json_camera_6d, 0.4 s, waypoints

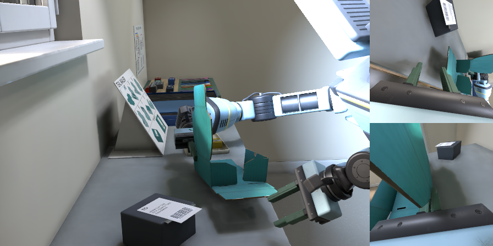R 37 98 1297, 14 54 -83, -99 7 -12, 2. L 193 182 914, -69 48 54, -13 -82 56, 45. Base. Camera 1282, -4 -97 -23
{"right": {"position": [0.037, 0.098, 1.297], "rotation": [0.006, -0.841, -0.541, -0.990, 0.072, -0.123], "gripper": 0.002}, "left": {"position": [0.193, 0.182, 0.914], "rotation": [-0.715, -0.319, -0.622, -0.127, -0.816, 0.565], "gripper": 0.045}, "base": [0.000, 0.000, 0.000]}

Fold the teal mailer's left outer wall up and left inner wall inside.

{"right": {"position": [0.037, 0.098, 1.297], "rotation": [0.009, -0.844, -0.536, -0.990, 0.068, -0.124], "gripper": 0.000}, "left": {"position": [0.193, 0.189, 0.928], "rotation": [-0.715, -0.319, -0.622, -0.128, -0.815, 0.565], "gripper": 0.045}, "base": [0.000, 0.000, 0.000]}
